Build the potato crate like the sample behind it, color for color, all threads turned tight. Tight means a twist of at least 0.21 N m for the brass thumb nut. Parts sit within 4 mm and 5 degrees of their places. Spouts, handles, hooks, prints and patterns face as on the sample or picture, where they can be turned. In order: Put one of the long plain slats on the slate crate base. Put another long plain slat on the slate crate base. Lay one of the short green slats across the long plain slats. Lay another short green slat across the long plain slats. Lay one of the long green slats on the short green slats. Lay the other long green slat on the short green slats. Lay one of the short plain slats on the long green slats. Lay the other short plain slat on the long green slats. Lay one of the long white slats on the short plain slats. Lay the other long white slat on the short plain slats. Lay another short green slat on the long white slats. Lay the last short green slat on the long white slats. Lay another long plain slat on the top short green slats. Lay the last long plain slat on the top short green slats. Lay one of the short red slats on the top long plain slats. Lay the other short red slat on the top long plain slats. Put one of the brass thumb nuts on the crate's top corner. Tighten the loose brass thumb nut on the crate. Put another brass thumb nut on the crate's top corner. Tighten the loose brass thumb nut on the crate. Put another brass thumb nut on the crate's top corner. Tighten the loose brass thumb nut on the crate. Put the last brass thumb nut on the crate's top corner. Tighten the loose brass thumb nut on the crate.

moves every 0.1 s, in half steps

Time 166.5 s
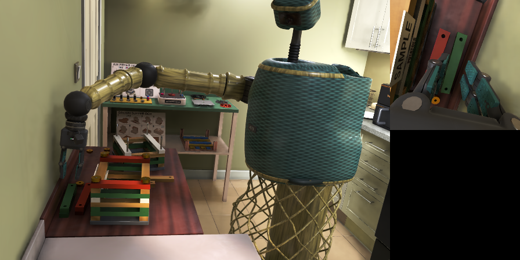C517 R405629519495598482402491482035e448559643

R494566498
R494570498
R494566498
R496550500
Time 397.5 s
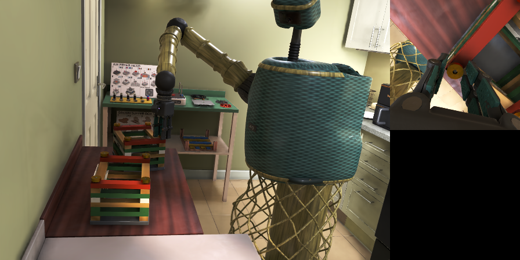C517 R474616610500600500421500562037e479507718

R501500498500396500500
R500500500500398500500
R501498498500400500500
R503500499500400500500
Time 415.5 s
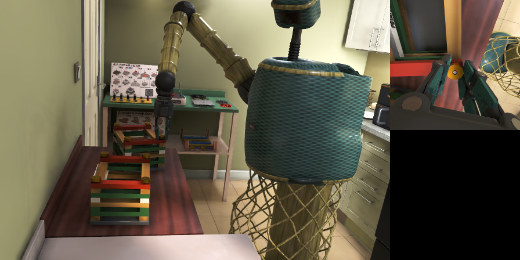C517 R474617610500600500600500509025e486487705

hold
R501500498500498500512
hold
hold
hold
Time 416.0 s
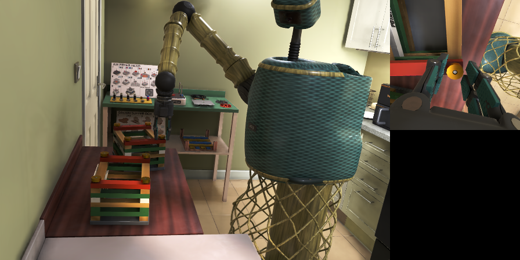C517 R474617610500600500600500509037e486487705

R500500500500484500500
R500500500500444500500
R500500500500410500500
R502502501500398500500
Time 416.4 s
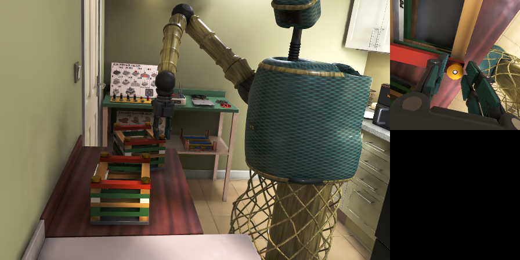C517 R474617610500600500589500546037e484491708

R501500498500394500500
R501500498500394500500
R500500500500396500500e485540522
R502500501500396500500
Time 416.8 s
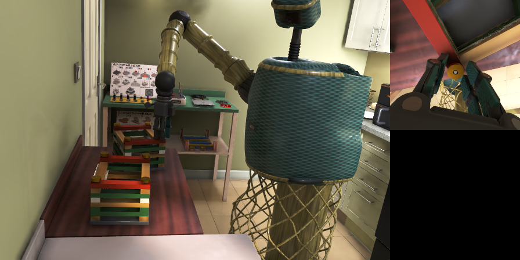C517 R474617610500600500528500596037e481499714

R500500500500396500500
R501500498500394500500
R501498498499396502500
R500500500499396502500e491532514
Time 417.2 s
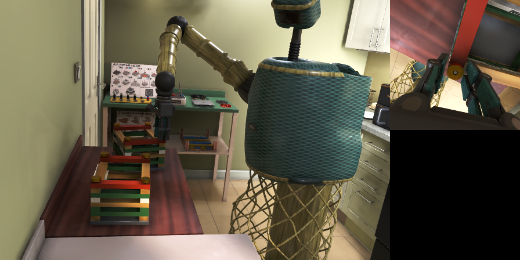C517 R474617610500600500452500588037e479506717

R500500500500396500500
R500500500500396500500
R501500498500396500500
R503500499500398500500
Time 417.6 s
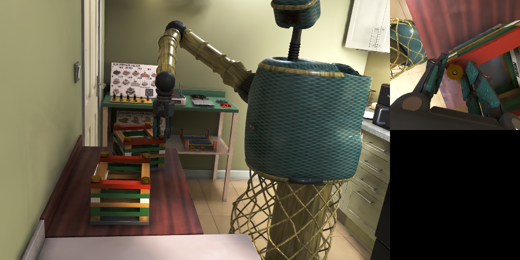C517 R474617610500600500404500526037e477511720

R502500501500400500500e492526510
R500500500500400500500
R500500500500402500500
R501500498500402500500
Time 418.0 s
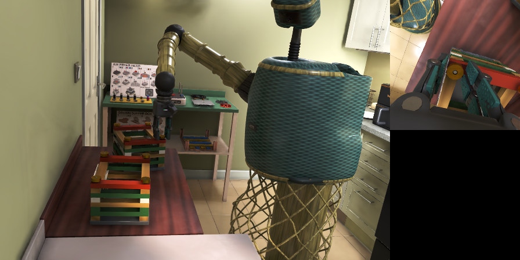C517 R474617610500600500412500453037e476516722

R501498498499400502500
R500500500500400500500e495522507
R500500500500400500500
R501500498500400500500
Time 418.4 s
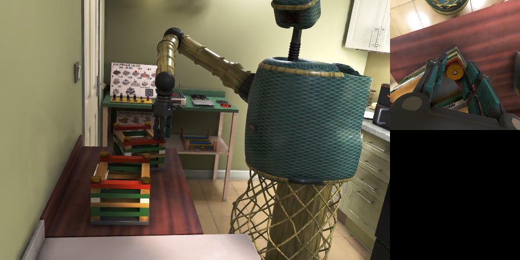C517 R474617610500600500469500405037e475520724

R503498499500404500500
R501500498500436500500
R500500500499474502500
R500500500
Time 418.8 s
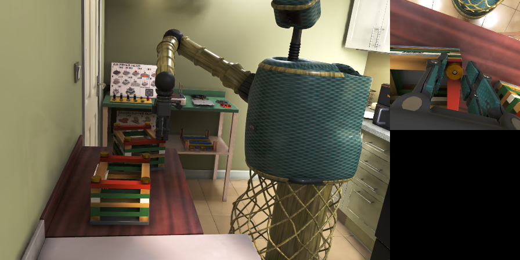C517 R474617610500600500517500401037e475522724

R501500498500500500463
R501500498
hold
hold
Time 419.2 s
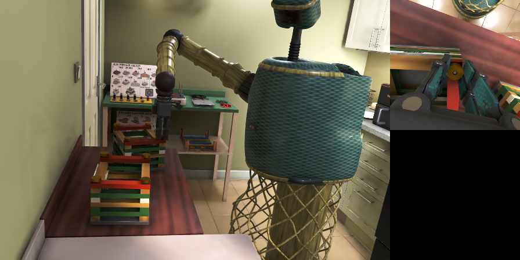C517 R474617610500600500517500401026e474522724

R500498500500504500500
R500498500500534500500
R500498500500574500500e502492494
R500498500500596500500
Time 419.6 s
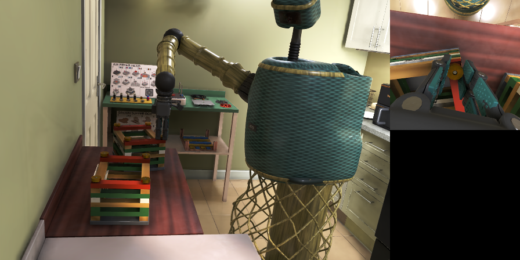C517 R474617610500600500489500401026e475521724

R500498500500598500500
R500498500500598500500
R501498498500600500500e503486493
R501500498500600500500
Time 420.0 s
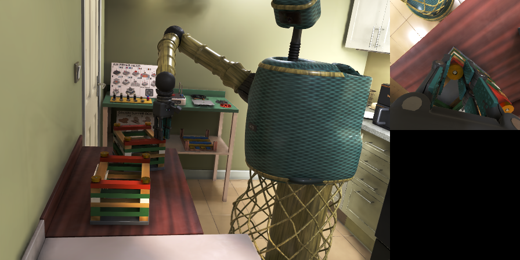C517 R474617610500600500424500435026e475517722

R500500500500600500500
R500500500500600500500
R500500500501600498500
R500500500501600498500
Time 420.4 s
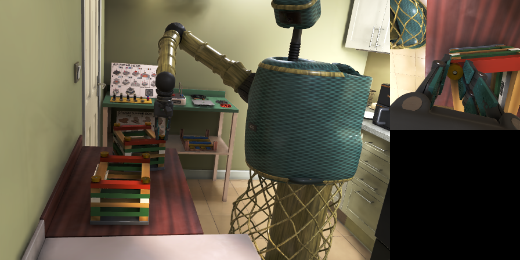C517 R474617610500600500400500506026e477513720

R501500498500602500500e505482491
R501500498500604500500
R501500498500604500500
R501500498500604500500
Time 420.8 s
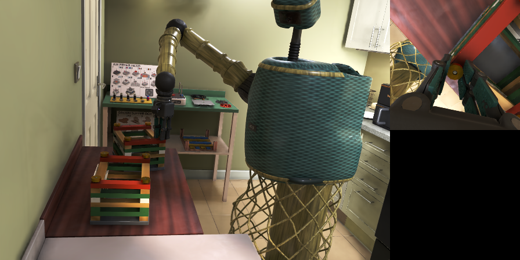C517 R474617610500600500434500575025e478508718

R501500498500604500500
R501500498500604500500e509476488
R501500498500604500500
R501500498500604500500
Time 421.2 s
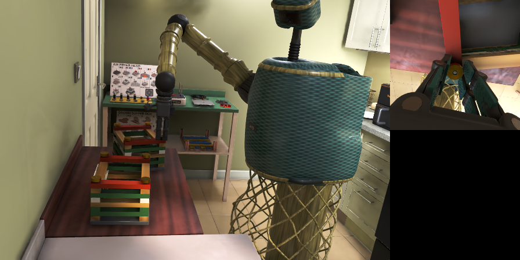C517 R474618610500600500507500600025e480502715

R501500498500604500500
R501500498500604500500e511470483
R501500498500604500500
R501500498500606500500
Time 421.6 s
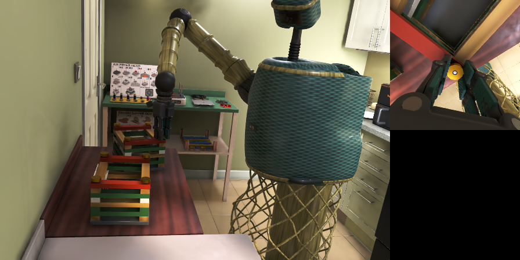C517 R474618610500600500576500565025e483495710

R503500499500606500500
R501500498500588500500
R501500498500546500500
R501500498500514500500
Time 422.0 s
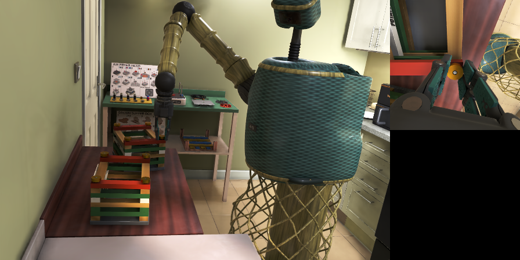C517 R474618610500600500600500510025e486487705

hold
hold
R501500498500500500511
hold
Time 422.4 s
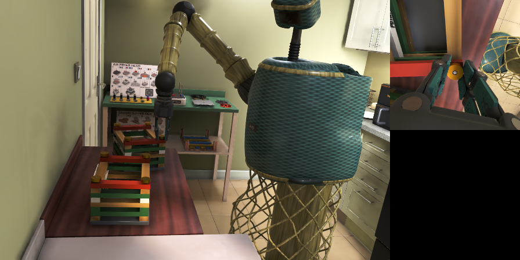C517 R474618610500600500600500509026e486487705

hold
hold
R502500501500482500500
R502500501500442500500
